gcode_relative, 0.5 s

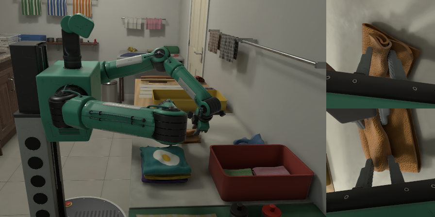R 537 20 46, 40 53 -75, 0 -82 -58, 28. L 619 24 44, -15 55 -82, 0 -83 -56, 30. Base. Camera 315 -1192 610, 11 93 -34, 99 -10 3

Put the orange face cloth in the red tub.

T1 G91 G1 X-1.0 Y-19.9 Z0.0 A-13.9 B-0.3 C0.1 S27.7
T2 G91 G1 X-0.7 Y-21.0 Z-1.5 A-13.5 B0.1 C-0.1 S30.2
